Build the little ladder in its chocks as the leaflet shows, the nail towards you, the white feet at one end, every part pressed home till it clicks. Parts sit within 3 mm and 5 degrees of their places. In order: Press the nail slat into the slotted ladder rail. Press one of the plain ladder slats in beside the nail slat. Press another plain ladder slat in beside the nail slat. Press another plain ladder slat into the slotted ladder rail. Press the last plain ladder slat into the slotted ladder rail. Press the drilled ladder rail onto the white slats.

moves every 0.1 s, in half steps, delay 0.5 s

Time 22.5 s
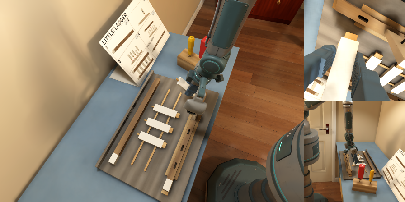C558 R519666358469594518471508405034e551512336

R522500488509512536500
R519508491509508534500
R515518492511504528500
R510522494509502521500
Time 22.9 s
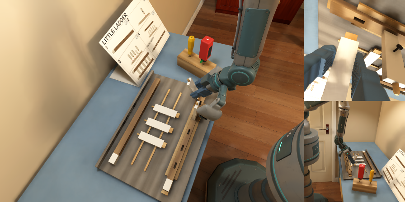C558 R524665355447581524465505407034e555520346

R503520497
R501514498
hold
hold
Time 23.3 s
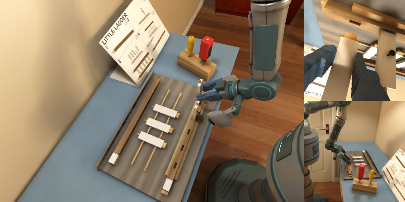C558 R529667353431565532458501409034e558538357

hold
hold
hold
R501502498
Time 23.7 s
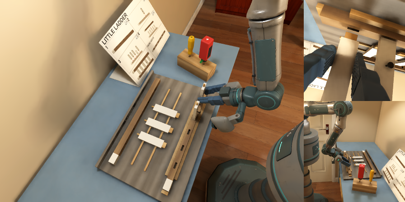C558 R529671353427559534458500409034e559546360

R501506498
R502508499
R502506499
R501506498
R499508498
R501508498
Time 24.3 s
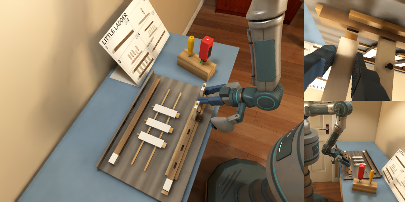C558 R529671353427559534458500409034e559546360

R501508498
R501508498
R501508498
R501508498
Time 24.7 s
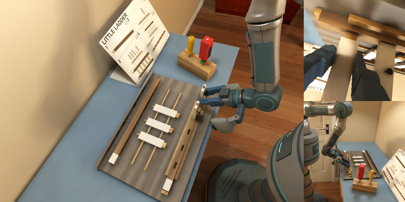C558 R529673353427559534458500409034e559549360

R501508496
R501512498
R501514498
R501510498
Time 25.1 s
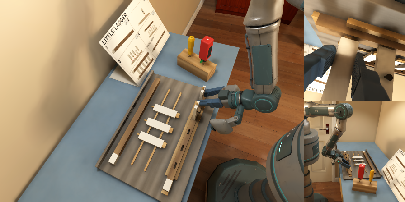C558 R529676353427559534458500409034e559551360

R501506498
R501502498
R501498498
hold
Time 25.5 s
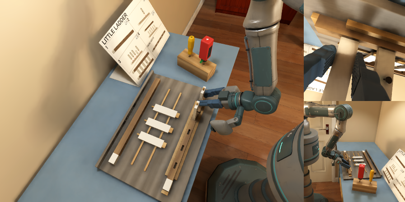C558 R529676353426558535458501409034e559552361

hold
R503498497500500500512
hold
hold
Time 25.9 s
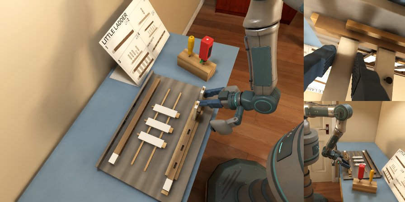C558 R529676353427559534458500409034e559551360

hold
hold
hold
R501490498499500498500
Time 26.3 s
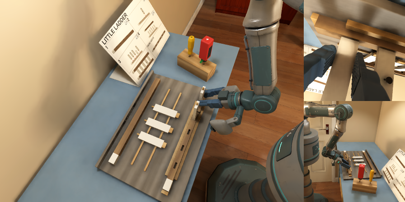C558 R529676353427559534458500409037e559551360

R502476494496500491500
R503464490493500481500
R503456490489500472500
R502450492488500468500
R504446495489498466500
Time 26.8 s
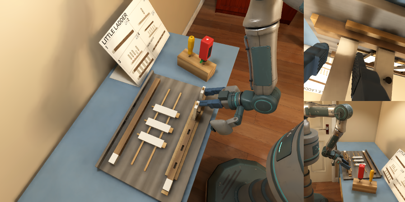C558 R530676353427560534458500409046e559550360

R503444497489496464500
R502442499489496464500
R499442498489496464500
R494444498489496464500
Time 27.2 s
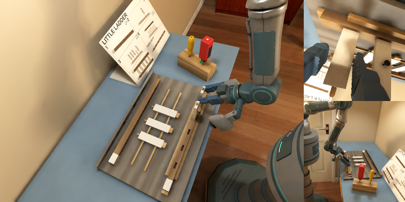C558 R530667351440574529458501409046e556528351

R482454497489498464500
R468470495487496463500
R455486491487496463500
R444498493487496463500
